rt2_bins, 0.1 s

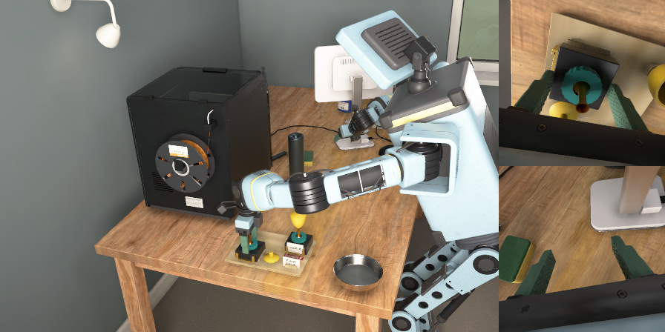R 444 -444 110, 48 -58 -66, -77 -64 0, 76. L 566 330 56, 1 0 -100, 6 -100 0, 72. Base. Camera -60 1604 1082, 38 -80 -46, -91 -40 -7

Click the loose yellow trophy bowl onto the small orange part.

0 128 128 128 128 128 128 79 128 127 135 128 128 131 88 128 128 128
